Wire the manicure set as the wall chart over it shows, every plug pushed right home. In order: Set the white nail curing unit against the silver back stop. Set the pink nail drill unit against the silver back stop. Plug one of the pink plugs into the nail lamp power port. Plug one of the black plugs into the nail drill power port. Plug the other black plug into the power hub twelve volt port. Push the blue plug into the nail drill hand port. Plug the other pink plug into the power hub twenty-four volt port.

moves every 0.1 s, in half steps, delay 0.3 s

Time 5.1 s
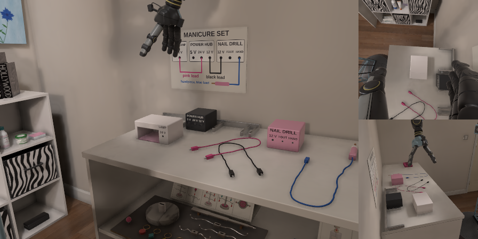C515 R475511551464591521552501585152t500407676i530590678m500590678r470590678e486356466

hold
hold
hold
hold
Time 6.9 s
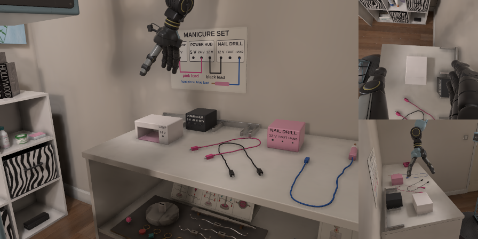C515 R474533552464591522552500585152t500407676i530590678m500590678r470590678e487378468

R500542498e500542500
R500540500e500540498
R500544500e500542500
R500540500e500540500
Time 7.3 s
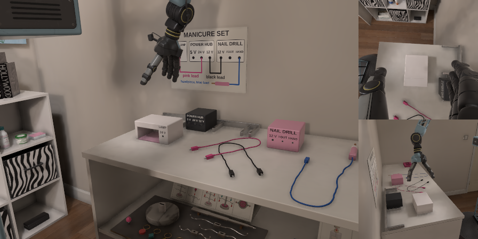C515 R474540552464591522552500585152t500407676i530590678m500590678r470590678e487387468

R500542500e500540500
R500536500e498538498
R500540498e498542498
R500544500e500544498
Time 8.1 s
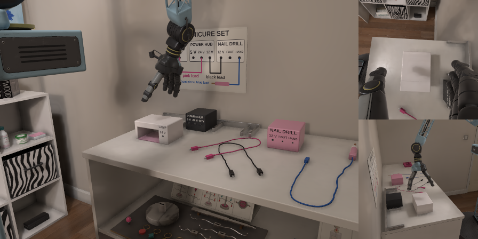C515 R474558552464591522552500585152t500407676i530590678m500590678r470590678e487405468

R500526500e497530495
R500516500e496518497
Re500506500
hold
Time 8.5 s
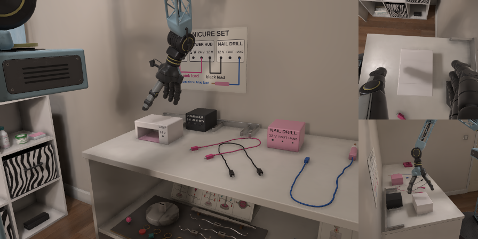C515 R474566552464591522552500585152t500407676i530590678m500590678r470590678e486412467

hold
hold
hold
R498516498t500503500i500497500m500497500r500497500
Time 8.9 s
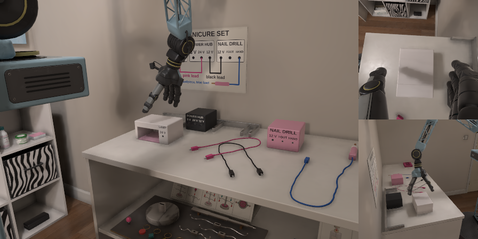C515 R474567552464591522552500585152t500407676i530590678m500590678r470590678e486413467

R497536495t500505500i500495500m500495500r500495500
R497558493
R497568493t500502501i500499500m500499500r500499500
R499564496t500511504i500495502m500495502r500495502
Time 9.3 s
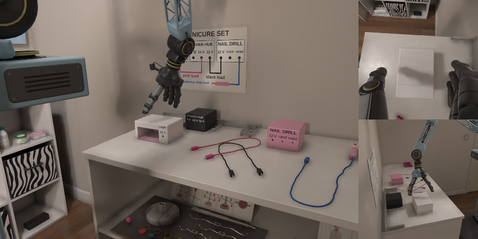C515 R474570552464591522552500585152t500410676i530587678m500587678r470587678e487415468

R498554498t500501500i500501500m500501500r500501500
R500540500t500507502i500496501m500496501r500496501
R500530500t500511502i500493501m500493501r500493501
R500514500t500516504i500491502m500491502r500491502
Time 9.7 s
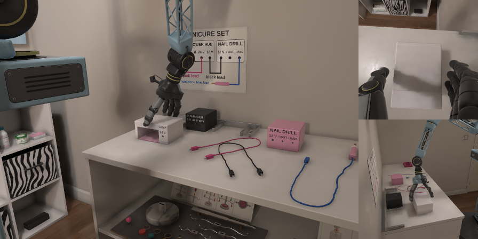C515 R473583551464591522552500586143t500417678i530584679m500584679r470584679e491425471

Rt500494497i500503498m500503498r500503498
Rt500489496i500506498m500506498r500506498
Rt500486495
Rt500493497
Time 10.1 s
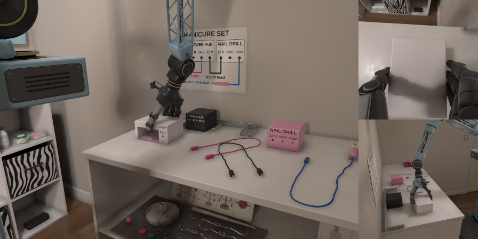C515 R473587551464591522552500585135t500421679i530580680m500580680r470580680e492428472

Rt500499499
R500500500
hold
Rt500504501i500499500m500499500r500499500
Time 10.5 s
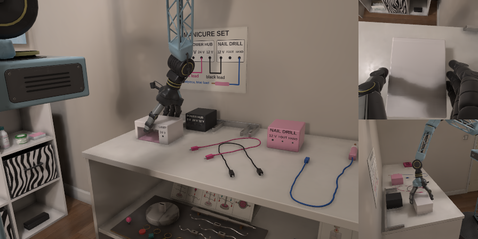C515 R473587551464591522552500585148t500413675i530584678m500584678r470584678e492428472

Rt500507501i500495500m500495500r500495500
hold
Rt500504500i500496500m500496500r500496500
Rt500502500i500496500m500496500r500496500
Rt500501500i500496500m500496500r500496500
Rt500502500i500496500m500496500r500496500
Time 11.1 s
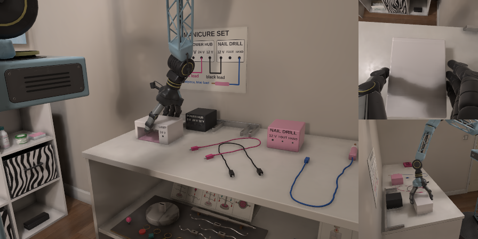C515 R473587551464591522552500585134t500420676i530577678m500577678r470577678e492428472

Rt500503500i500496500m500496500r500496500
Rt500503500i500496500m500496500r500496500
Rt500503500i500496500m500496500r500496500
Rt500503500i500496500m500496500r500496500
Rt500499500i500496500m500501500r500496500
Ri500501500m500501500r500496500
Rt500506501i500498500m500497500r500498500
Rt500519502i500492501m500490501r500493501
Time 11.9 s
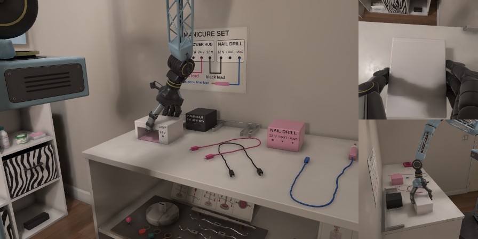C515 R473587551464591522552500585127t500422676i530571678m500572678r470570678e492428472

Rt500531501i500485501m500485501r500487501
Rt500533501i500483501m500483501r500484501
R502500500500500500500i500481501m500481501r500482501
R502496500
R500484500
R498466500
R496446509
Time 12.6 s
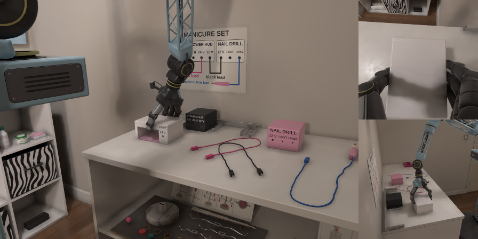C515 R473587551464591522552500585121t500426676i530571678m500571678r470570678e492428472

R497434528
R494452560
R493478586500502500500
R489502598
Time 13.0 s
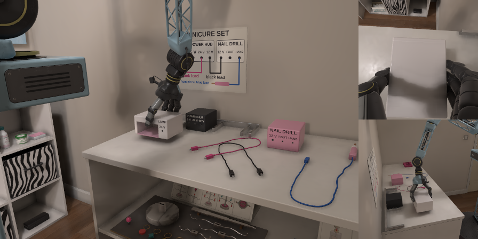C515 R473577555464591522552500585121t500426676i530571678m500571678r470570678e489422471

R491506598
R492508582
R495508568
R495508546
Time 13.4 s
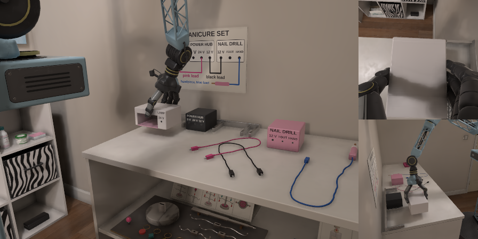C515 R471577572464591522553501585121t500426676i530571678m500571678r470570678e483427481

R498502530
R499500514
R501496504
hold
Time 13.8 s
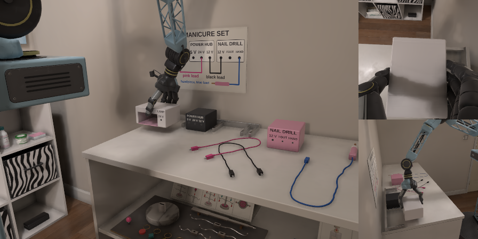C515 R470579584464591522553500585121t500426676i530571678m500571678r470570678e479434488

hold
hold
R511498516
R524500535500502500500
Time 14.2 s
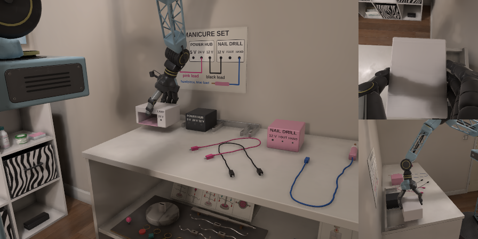C515 R470579584464591523553500585121t500426676i530571678m500571678r470570678e479434488

R538502556
R543504570
R543502572
R539504563
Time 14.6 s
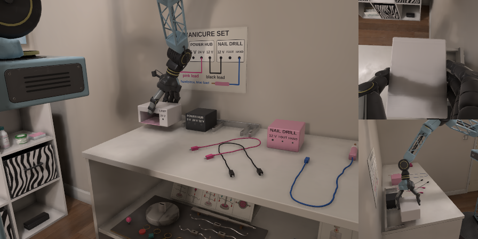C515 R474580590464591523554500584121t500426676i530571678m500571678r470570678e479440491

R530502545
R519498528
R509496514
hold
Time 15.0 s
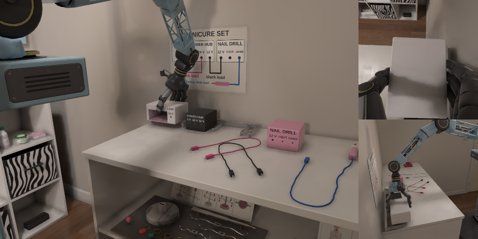C515 R483581604464590522554501584121t500426676i530571678m500571678r470570678e477453497

hold
R500496498500502498500
hold
R500496500
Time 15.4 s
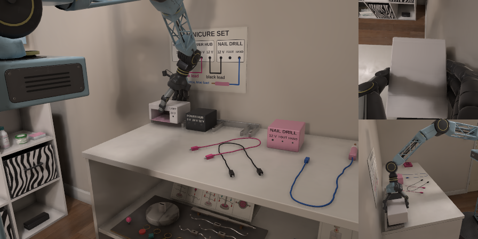C515 R483581605464591523554500584121t500426676i530571678m500571678r470570678e477455497

hold
R500496500500498500500
R500498502
R502504502
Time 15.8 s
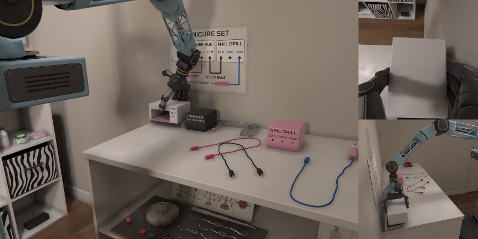C515 R483581605465591523554500584121t500426676i530571678m500571678r470570678e477455498

R502508502
R502508500
R502506500
R502506500
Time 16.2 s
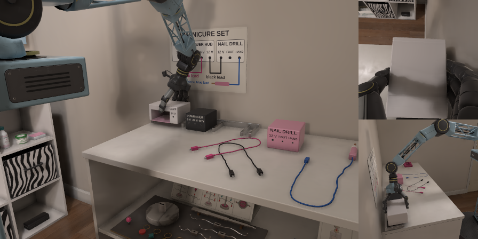C515 R484583606464591522554500584121t500426676i530571678m500571678r470570678e476457498

R500508500
R500508500
R502508500
R504502503
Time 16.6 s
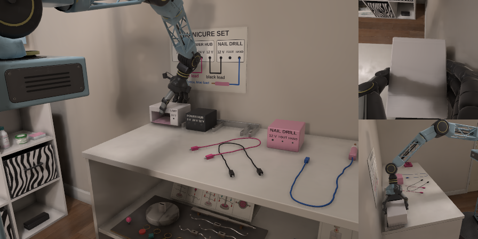C515 R484585606464591523554500584121t500426676i530571678m500571678r470570678e477459499

R503498505
R505494507
R505496505
R505498505
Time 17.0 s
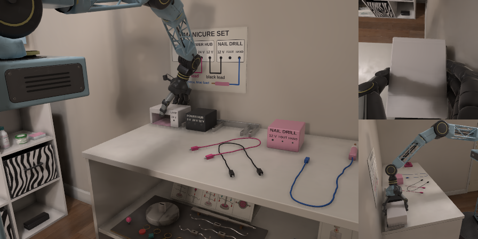C515 R484586607464591523554500584121t500426676i530571678m500571678r470570678e476461499

R503498507
R504496509
R500496500500500500500
hold
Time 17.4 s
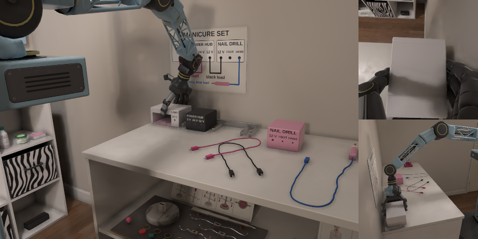C515 R485586608464591522553500585121t500426676i530570678m500570678r470569678e476463500

hold
hold
hold
hold
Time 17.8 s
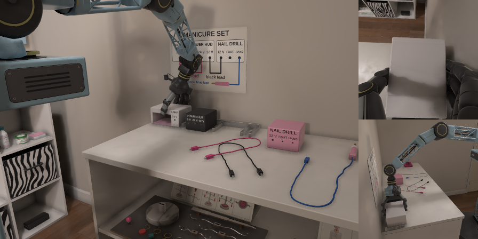C515 R485587608464591522553500585121t500425676i530570678m500570678r470568678e476463500

R500500500
R500504500
R500504498
R500500498
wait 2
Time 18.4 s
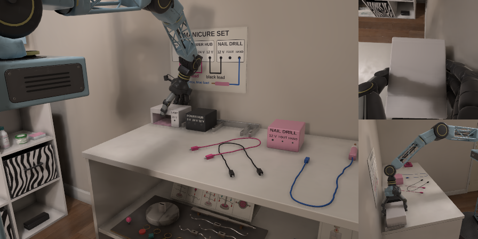C515 R485587608464591522553500585121t500425676i530570678m500570678r470569678e476463500

R500496500500500500500
hold
hold
hold
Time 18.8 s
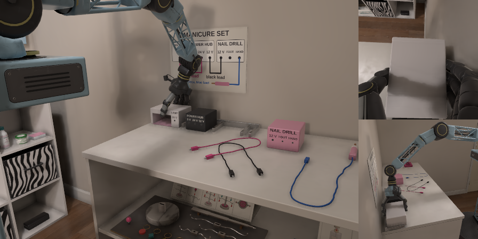C515 R485587608465591523553500585121t500425676i530570678m500570678r470569678e476463500

R500496498500500500500
hold
hold
hold
R500500500t500523502i500488501m500488501r500488501
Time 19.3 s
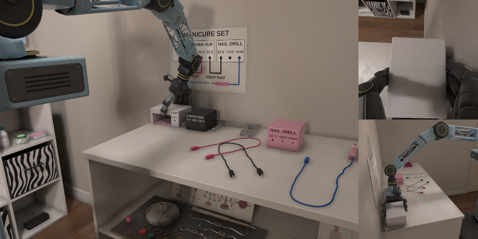C515 R485587608465591523553500585121t500425676i530570678m500570678r470569678e476463500

Rt500506501i500496500m500497500r500497500
Rt500499500i500501500m500501500r500501500
hold
R500498500i500501500m500501500r500501500
Rt500500501
Rt500498500i500503500m500503500r500503500
Rt500494500i500508500m500507500r500508500
Rt500493500i500510500m500509500r500510500
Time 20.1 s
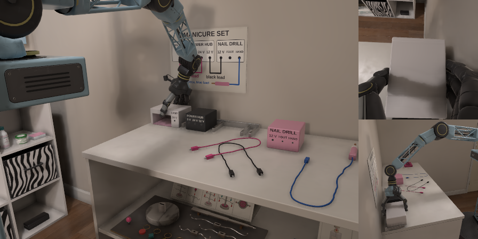C515 R485587608465591523553499585127t500422675i530572678m500572678r470571678e476463500

Rt500493500i500507500r500508500
Rt500498500
hold
hold
Rt500501500
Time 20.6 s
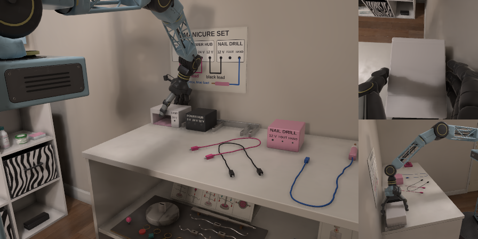C515 R485587608465591523553500585143t500415675i530581678m500581678r470581678e476463500

R500496500
R500480500500500502500
R502456498
R505426495
R517410487500502500500
R549428459502510500500
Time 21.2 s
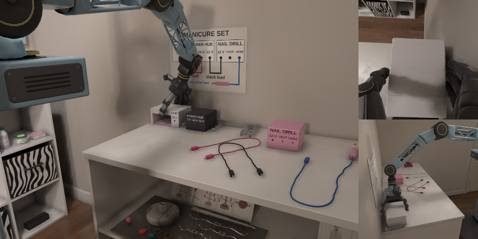C515 R485585608464590523553500585142t500416675i530582678m500581678r470581678e476460499

R581462428502520502500
R599484409506532503500
R599488409507540503500
R597490409508544502500
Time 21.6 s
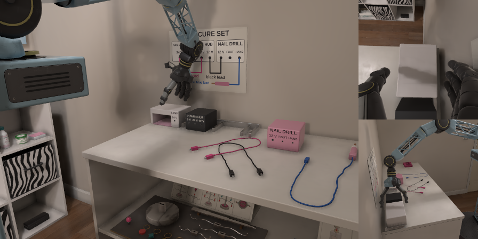C515 R491570602466590525557499582142t500416675i530582678m500581678r470581678e482445491

R599492409508546502500
R599494409507546503500
R599494411507546503500
R597498411508546502500
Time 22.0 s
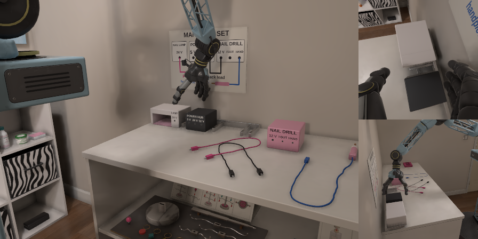C515 R514567582475588541581496558142t500416675i530581678m500581678r470581678e494432474

R597500411508548502500
R597502411507548503500
R599502411508546502500
R596506413508546502500
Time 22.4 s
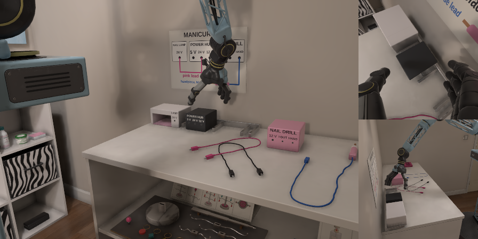C515 R533567566487585551595495532142t500416675i530581678m500581678r470581678e504426456

R594506412508546502500
R594508414510546502500
R596510413510548502500
R598512413508548502500
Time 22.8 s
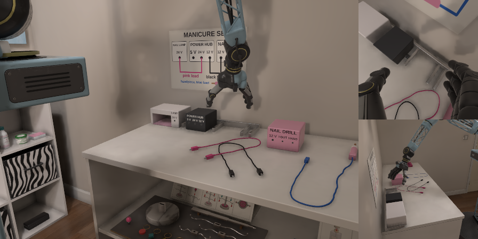C515 R556568545507581558600496494142t500416675i530581678m500581678r470581678e513425438

R594512414508544502500
R591512420506536501500
R588512423506528501500
R574510435504518499500
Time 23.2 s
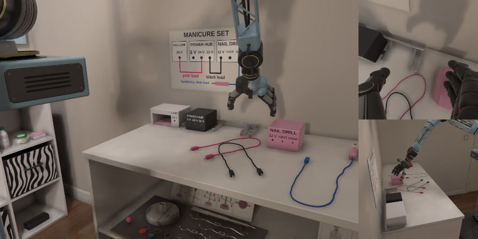C515 R574569530523579557594499465142t500416675i530581678m500581678r470581678e520430420

R557508450502510498500
R537504466
R522502482
hold
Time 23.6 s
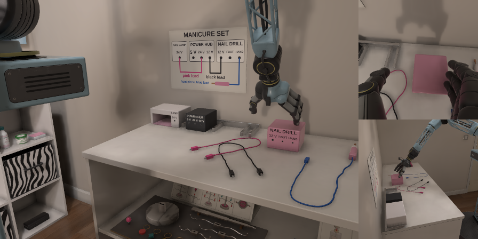C515 R592572513533577555586501448142t500416675i530581678m500581678r470581678e524435409

R502500498
R500500500
hold
hold
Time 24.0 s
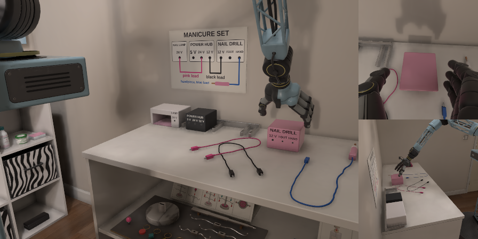C515 R595572511533577555585501448142t500416675i530581678m500581678r470581678e525435408

hold
R505520505t500502500i500498500m500498500r500498500
R512544511t500504502i500498501m500498501
R515562517t500502500i500498500m500499500
R515562519
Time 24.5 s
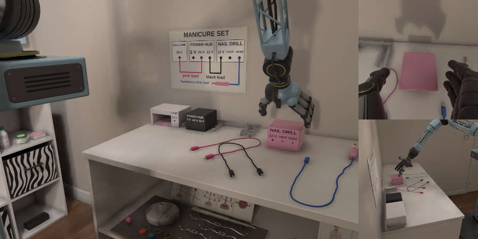C515 R596575511533577555585501448140t500417675i530581678m500580678r470580678e525437409

R511550516498500498500
R508536512t500499500
R503520507
hold
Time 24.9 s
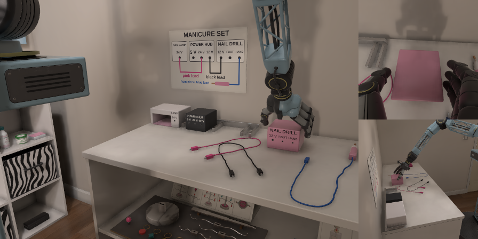C515 R599586515533577555586500448138t500419676i530579678m500580678r470579678e528448413

hold
hold
hold
Rt500504500i500496500m500496500r500497500
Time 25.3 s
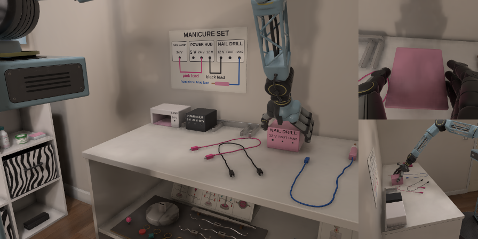C515 R599588515533577555586500448139t500418676i530579678m500580678r470579678e529451413

Rt500505500i500495500m500495500r500495500
Rt500505500i500495500m500495500r500495500
Rt500503500i500495500m500495500r500495500
Rt500502500i500495500m500495500r500495500
Rt500502500i500494500m500495500r500495500
Rt500503500i500494500m500495500r500495500
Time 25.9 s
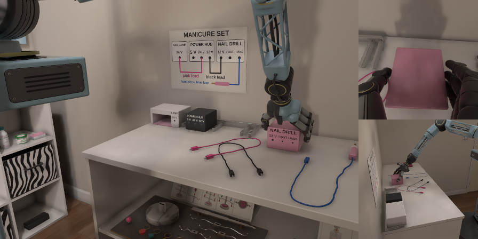C515 R599588515533577555586500448127t500423676i530573678m500573678r470573678e529451413

Rt500504500i500494500m500495500r500495500
Rt500504500i500494500m500494500r500495500
Rt500504500i500499500m500494500r500495500
Rt500504499m500499500r500499500
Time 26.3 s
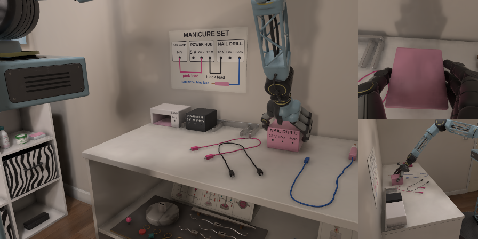C515 R599588515533577555585500448119t500426676i530567678m500568678r470568678e529451413

Rt500504501i500496501m500497501r500497501
Rt500516501i500489501m500491501r500491501
Rt500527501i500483501m500483501r500484501
Rt500530500i500481500m500482500r500482500
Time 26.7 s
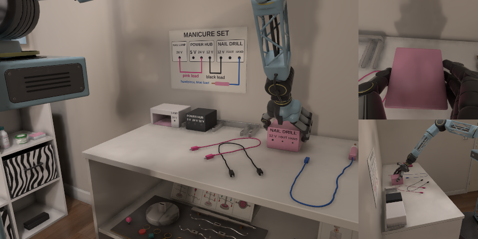C515 R599588515534577555585500448115t500429676i530567678m500567678r470567678e529451413

Rt500531499i500480500m500481500r500481500
R498488500
R496470497m500481500
R485448501
R464430507
R431434519
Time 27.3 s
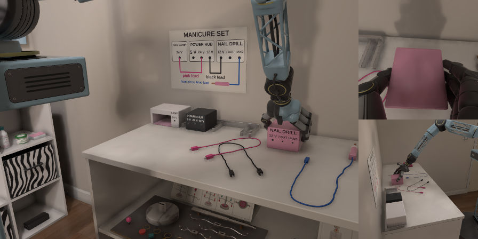C515 R598587515533577554586500448111t500431676i530565678m500565678r470565678e528449413

R406456533
R392476540
R388488541i500486500r500483500e500496492
R388494541502502502500t500531499i500496500m500480500r500482500e503508494
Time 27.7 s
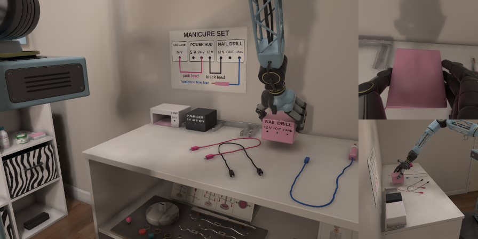C515 R589576518534577554585499448111t500431676i530564678m500565678r470565678e525438412

R388500539502502502500
R390502542
R390506542
R397508539500500500500
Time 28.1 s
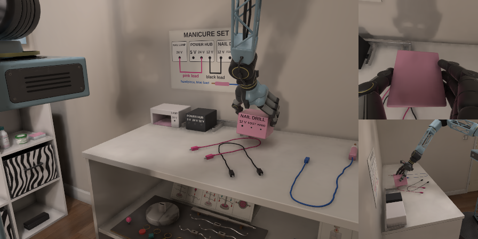C515 R564576528534577554585500447111t500431676i530556678m500566678r470565678e526439411

R410510533
R430506527
R454504516e504520513
R472500507e503512507
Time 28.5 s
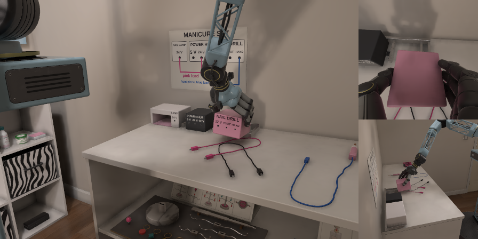C515 R543578537535577554584500446111t500432676i530556678m500566678r470565678e526443418

hold
hold
hold
hold
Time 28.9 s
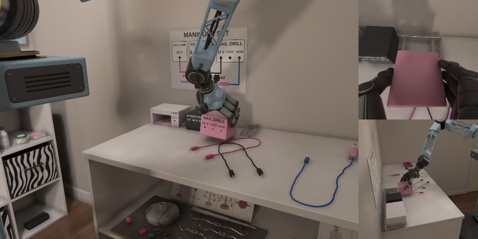C515 R537580539535577554584500446111t500432676i530556678m500566678r470565678e527446420

hold
hold
hold
hold
